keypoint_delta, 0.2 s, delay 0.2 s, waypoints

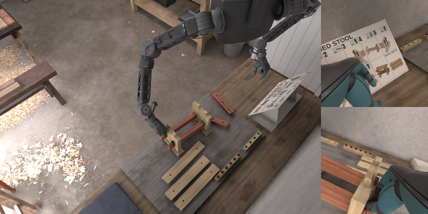R -61 1374 744, 21 97 13, 58 -2 -81, 1, tips 15 34 124, 16 55 126, 7 44 65, -10 43 57. L 615 1361 1166, -22 96 -17, -58 1 81, 22, tips 16 -21 124, 15 -72 125, 7 -43 74, -10 -40 66. Base. Camera 2323, -5 83 56, 100 6 0

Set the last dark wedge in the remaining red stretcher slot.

R499505498506498500501499507t501506498i501495498m500500501r500500500 L500500500
